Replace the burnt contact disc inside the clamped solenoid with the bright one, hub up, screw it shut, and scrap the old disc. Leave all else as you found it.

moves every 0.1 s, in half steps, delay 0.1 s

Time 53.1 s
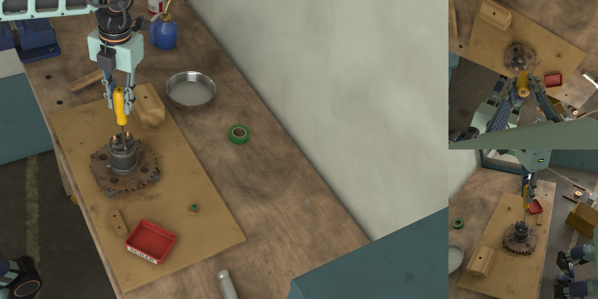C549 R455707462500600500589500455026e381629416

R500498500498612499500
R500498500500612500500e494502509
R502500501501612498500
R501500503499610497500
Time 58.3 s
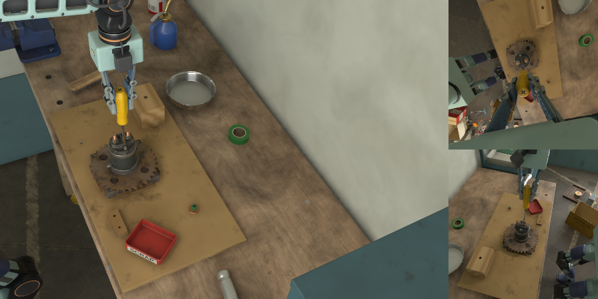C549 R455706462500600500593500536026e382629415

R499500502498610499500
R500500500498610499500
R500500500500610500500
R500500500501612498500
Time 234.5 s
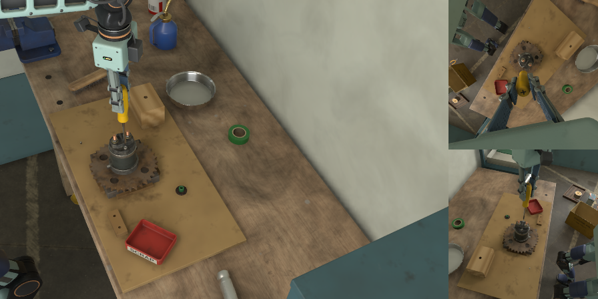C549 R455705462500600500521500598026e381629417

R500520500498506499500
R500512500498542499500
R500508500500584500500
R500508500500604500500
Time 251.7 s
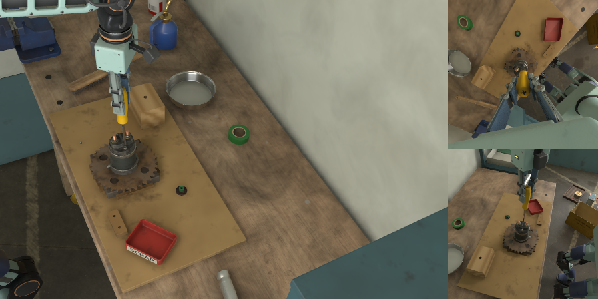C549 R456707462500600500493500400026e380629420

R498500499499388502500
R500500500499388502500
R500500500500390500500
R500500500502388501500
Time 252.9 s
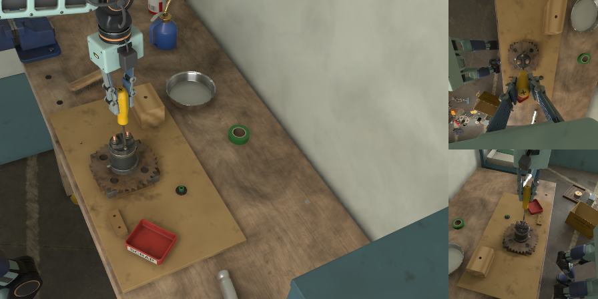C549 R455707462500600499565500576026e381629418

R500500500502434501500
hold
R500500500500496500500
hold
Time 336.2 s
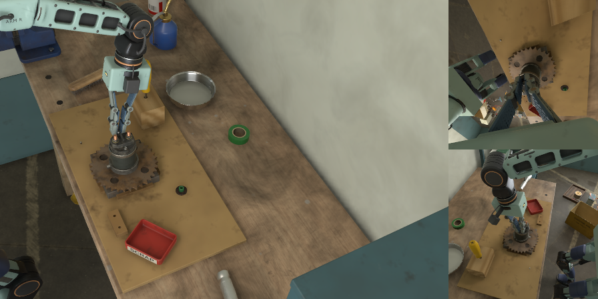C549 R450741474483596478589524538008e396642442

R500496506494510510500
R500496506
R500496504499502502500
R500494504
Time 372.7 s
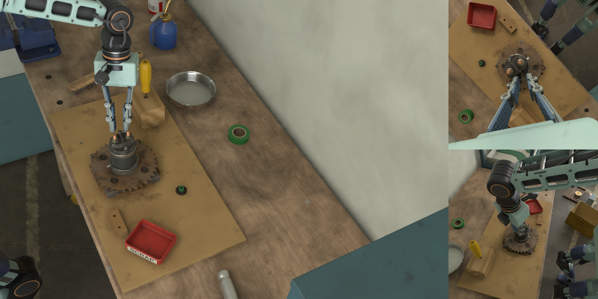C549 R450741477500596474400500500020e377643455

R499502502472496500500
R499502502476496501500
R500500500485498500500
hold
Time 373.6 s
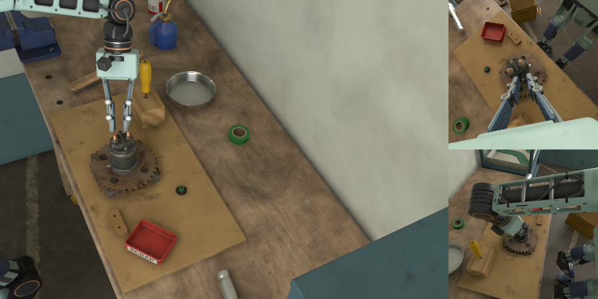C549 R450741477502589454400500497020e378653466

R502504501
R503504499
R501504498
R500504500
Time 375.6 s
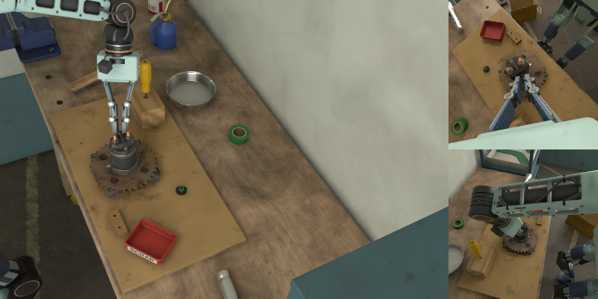C549 R450743477502589454400500497008e378653467

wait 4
R501500503
hold
R501502503
hold
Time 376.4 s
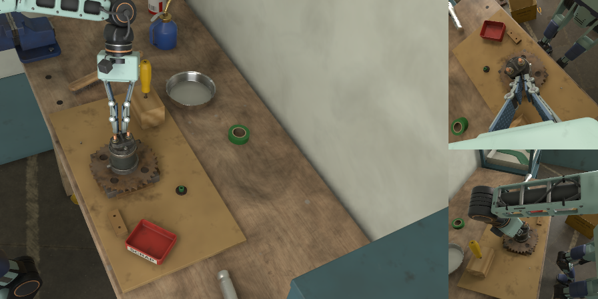C549 R451743478502589454400500497008e378654467

hold
R500502504
hold
R500502504
R500502504
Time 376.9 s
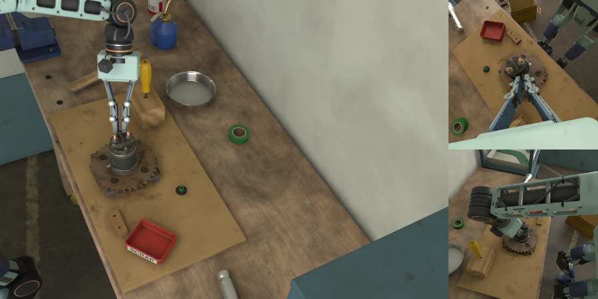C549 R451743478501589454400500497008e379654467

R502502507
hold
hold
R501502509
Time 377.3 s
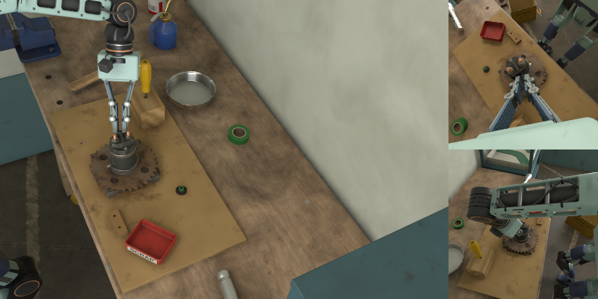C549 R451743478501588453400500497008e379654468

R501502509503498499500
hold
R501500509
hold
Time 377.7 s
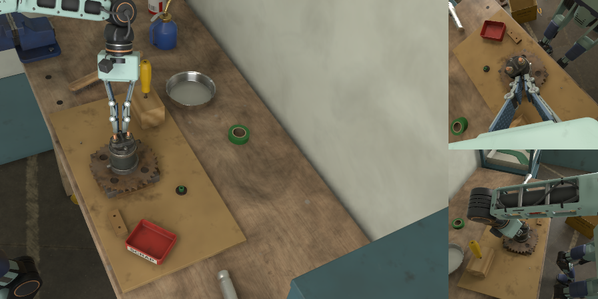C549 R451744478502588453400500497008e379655468

hold
R499500508
R497500507
R495500507
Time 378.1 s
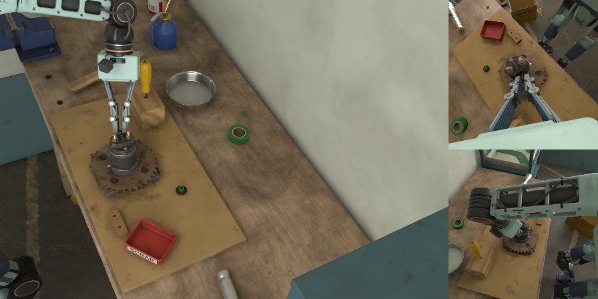C549 R451744478502589453400500497008e379655468

R493500506
hold
hold
hold
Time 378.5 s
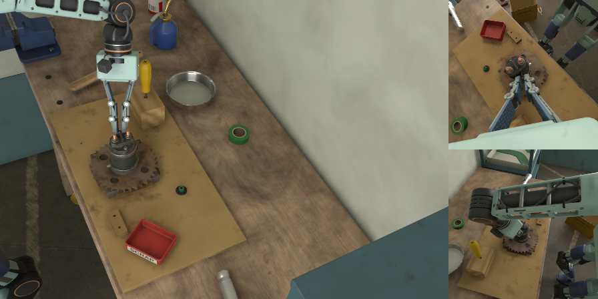C549 R450744478502589454400501497008e378654467

hold
R495500507502498501500
R493500506502496501500
R491500507502494501500
hold
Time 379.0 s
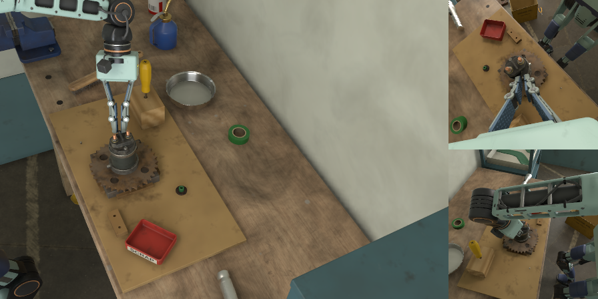C549 R450744478503589454400501495008e378654467

R493500506502498501500
hold
R495500507
hold
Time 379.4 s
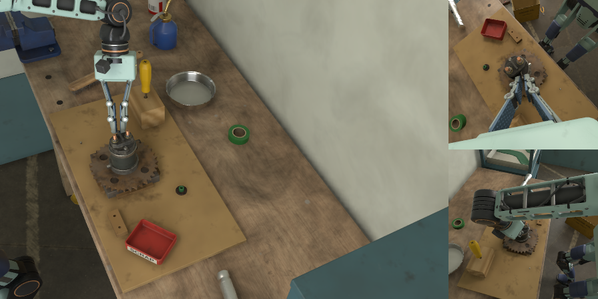C549 R449744478504589454400501493008e377653466

R495500507
R493500506500494500500
R491500505500490500500
R491500507501488503500
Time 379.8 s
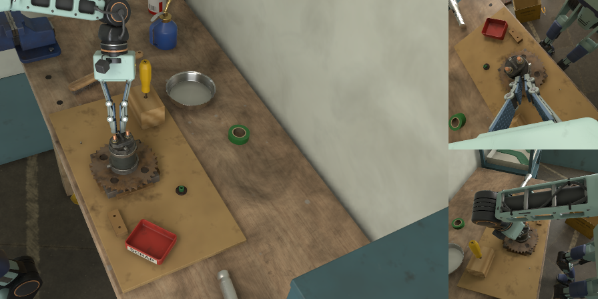C549 R449744478506588454400501491008e376653466

R491500507501490503500
R491498507502494501500
hold
hold
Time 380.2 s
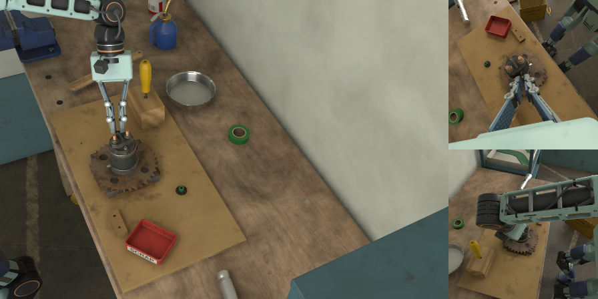C549 R449744478508589454401501485008e374651465

R493500508501500503500
hold
hold
R493498506
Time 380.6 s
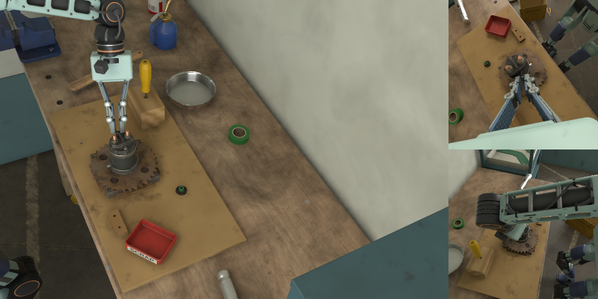C549 R449744478508589454401501485008e374651465

hold
hold
hold
R497500503
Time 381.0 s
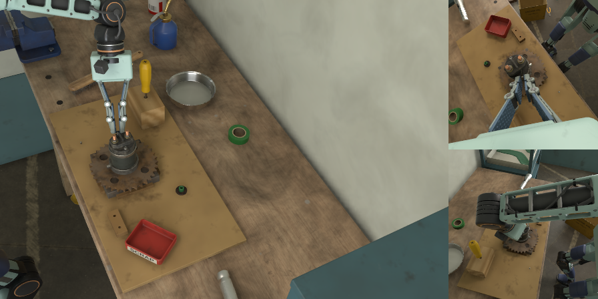C549 R449744478508589454401501485008e375651465

R497500501
R501500498
hold
hold
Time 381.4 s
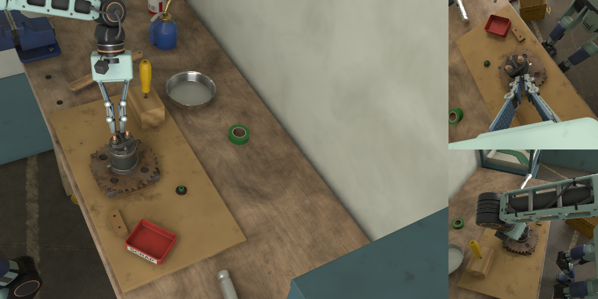C549 R449744478508589455401501485008e375651465

R500500500500500500510
R500500500500500500505
hold
hold
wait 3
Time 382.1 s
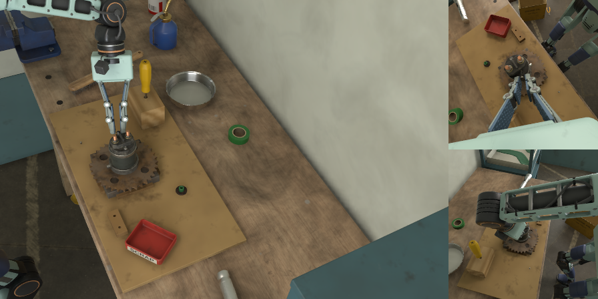C549 R449744478507589455401500485013e375651465

hold
R500498496
R501494492
hold
hold
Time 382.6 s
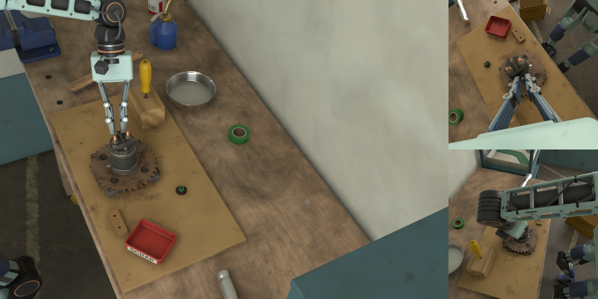C549 R449743477507589455401501485013e375651464

hold
hold
hold
hold
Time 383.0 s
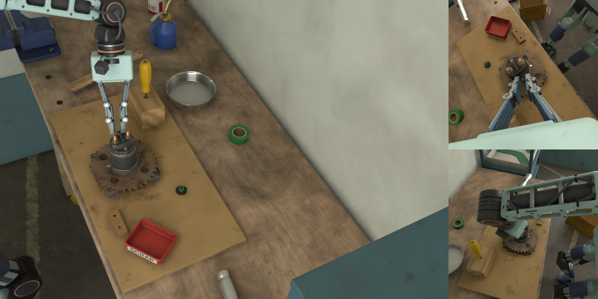C549 R449743477507589455401500485013e375650464

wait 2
R501502498
R501504498
hold
R500500500
hold
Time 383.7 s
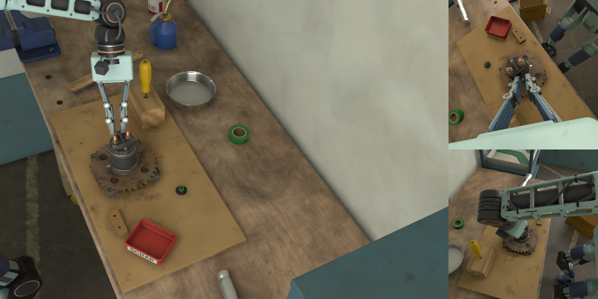C549 R449743477507589455401500485013e375650464

hold
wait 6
R500500500500500500487
hold
hold
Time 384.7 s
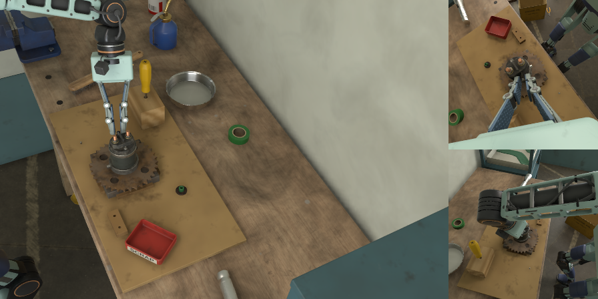C549 R449743477507589455401500485011e375650464

hold
hold
hold
R498500499
R496500500
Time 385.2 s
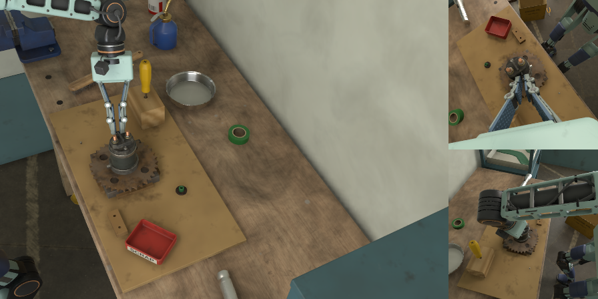C549 R449743477508589455401501485008e375650464

hold
R494500500
R493500502
R491500501
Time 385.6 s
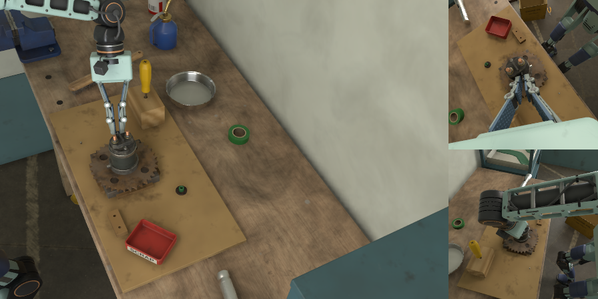C549 R449743477508589455401501484008e374650464

hold
hold
R488502502499498502500
R488502502499494502500
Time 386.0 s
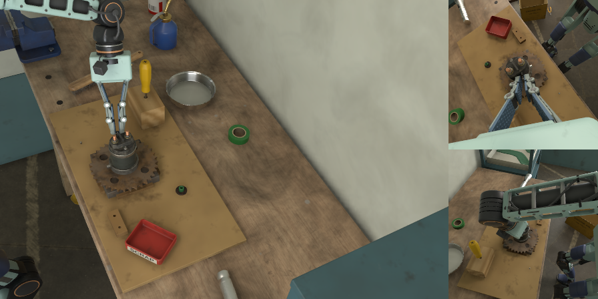C549 R449743477509589455401502484008e374650464

R486502503499494502500
R484502502500494504500
hold
hold
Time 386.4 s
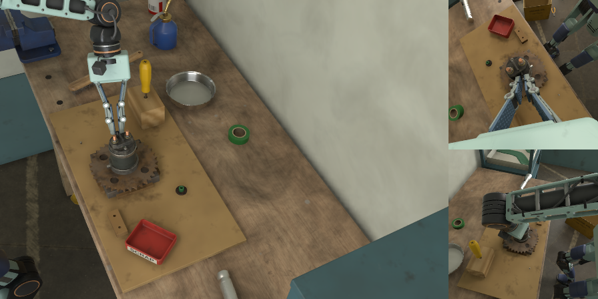C549 R448743477511589455402502479008e373649463

R486500503
hold
hold
R486498503
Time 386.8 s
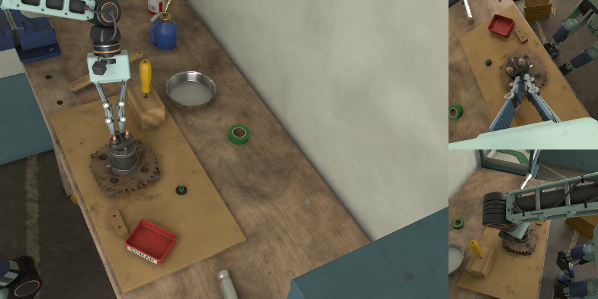C549 R448743477511589455402502479008e373649463

hold
hold
R486498503503500503500
R486498503505500504500
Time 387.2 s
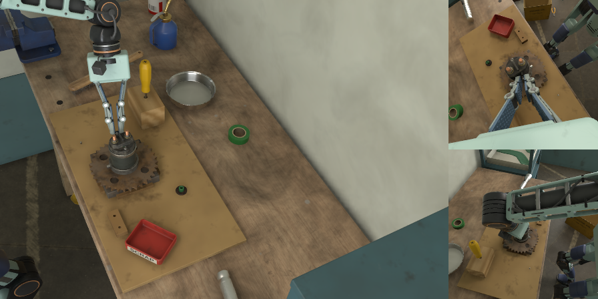C549 R448743477511589456402501479008e373649463

R486496503507502505500
R486496503507502505500
R486496503
hold
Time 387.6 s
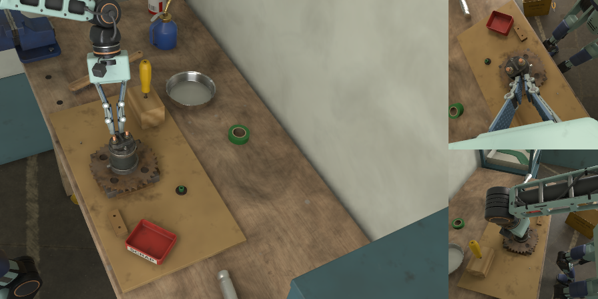C549 R448743477510591460402502479008e373647461

hold
hold
hold
hold
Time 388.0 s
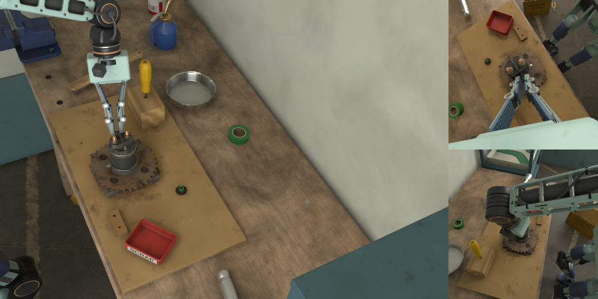C549 R448743477510591460402502479008e373647460

hold
hold
hold
hold
hold
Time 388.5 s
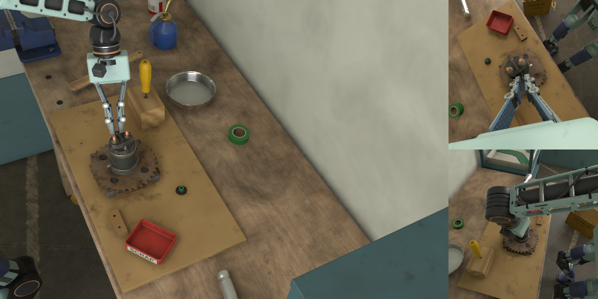C549 R448743477510591460402502479008e373647460

R484498502
R482498502
hold
hold
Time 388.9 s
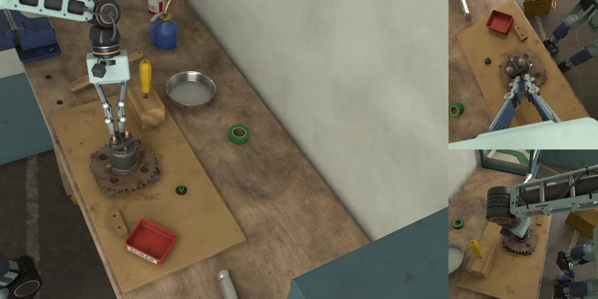C549 R448743477511591460402502479008e372646460

hold
hold
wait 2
R480498501
R478498500500500504500
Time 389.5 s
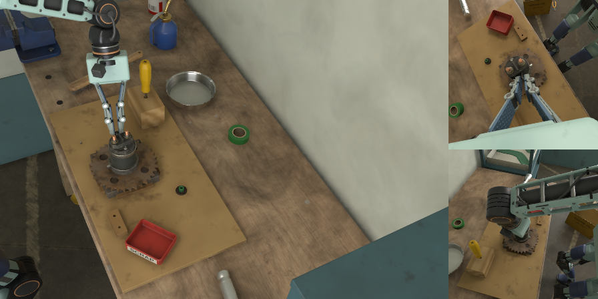C549 R448743477511591460402502479008e372646460

hold
R477496499500500504500
hold
hold
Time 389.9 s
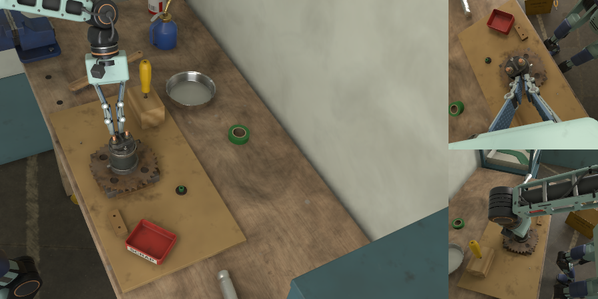C549 R448743477512591461403503477008e372646459

R478498500498502506500
hold
hold
hold
R485498500
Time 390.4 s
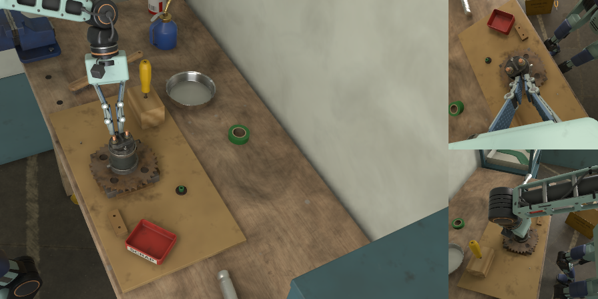C549 R448743477512591461403503477008e372646459

R491498501
R498498499
R504498500
hold
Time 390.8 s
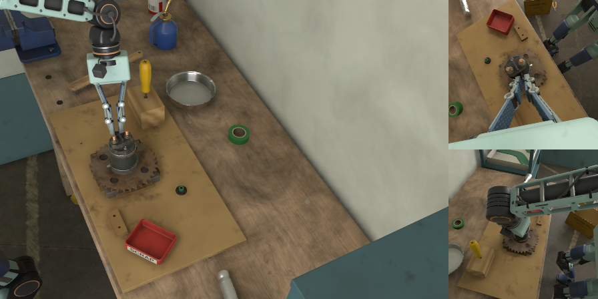C549 R448743477510591460403501478008e373647460

hold
R502500501
hold
hold
hold
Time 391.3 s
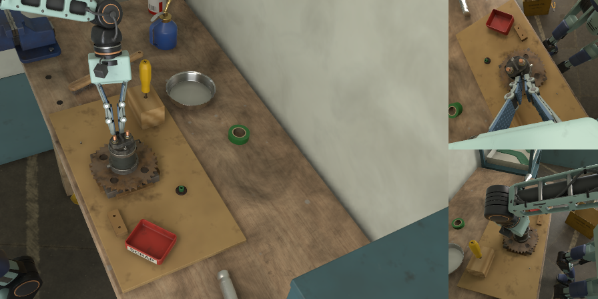C549 R449743477509591460402500478008e374647461

hold
hold
hold
R504500501500504500500
R506500502500508500500
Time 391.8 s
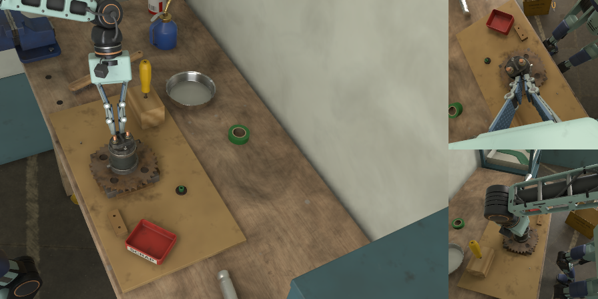C549 R449743477509591460402500478008e374647461

R506500502500510500500
R504500501500512500500
R504500500501512498500
R504500500501510498500
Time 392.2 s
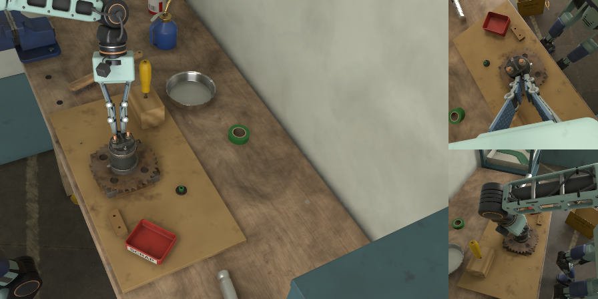C549 R450743477505591459401500487008e376649462

R504502501500510500500
R504502501500510500500
R504502501500506500500
hold
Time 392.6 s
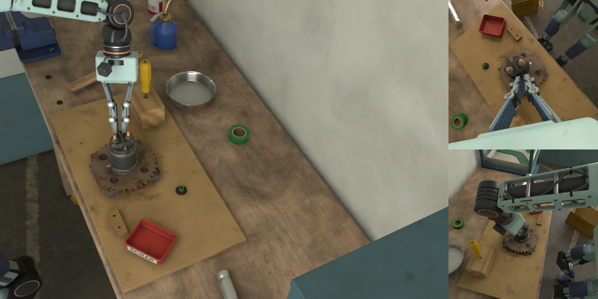C549 R450743477502591459400500494008e378650464

hold
R502500501501500498510
R502500501500500500506
R502500501500500500500
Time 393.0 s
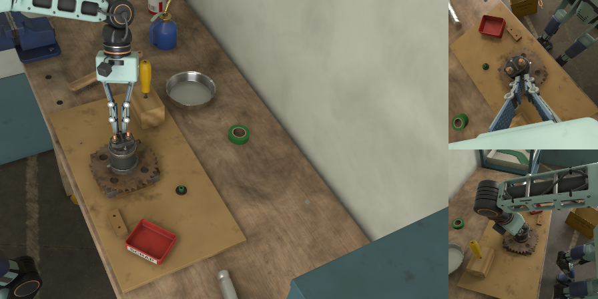C549 R451743478503591459400500495011e378651464

hold
R498500499
hold
hold
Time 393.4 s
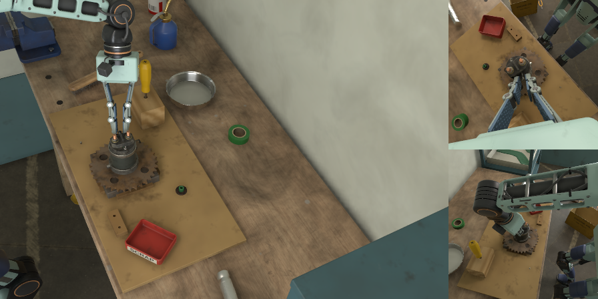C549 R451743477502591459400500495014e378651464

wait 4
R498500499
hold
hold
hold
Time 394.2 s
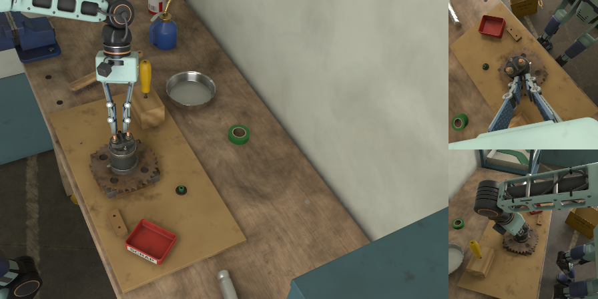C549 R450743477502591459400500495014e378651464

hold
hold
hold
hold
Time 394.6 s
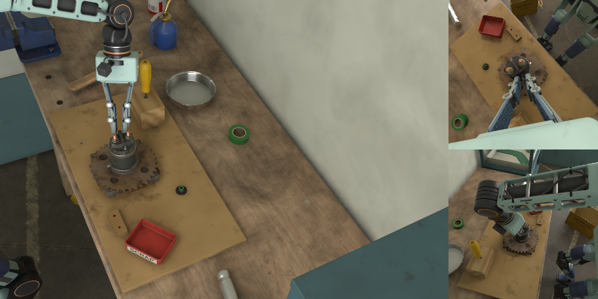C549 R450743477502591459400500495014e378651464

hold
hold
R500486500502496501500
R500472500504490501500
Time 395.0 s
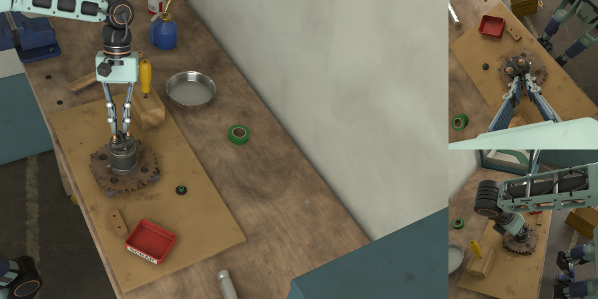C549 R450743477502591459400500494014e378651464

R499474502509480506500
R499486504512470507500
R501490503515460510500
R499490502519452512500
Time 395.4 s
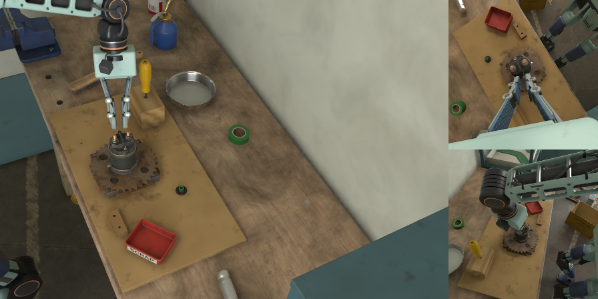C549 R450738478505594467403497477014e377645458

R499490502521448513500
R499490504523446513500
R498490506523446513500
R499490504523448513500
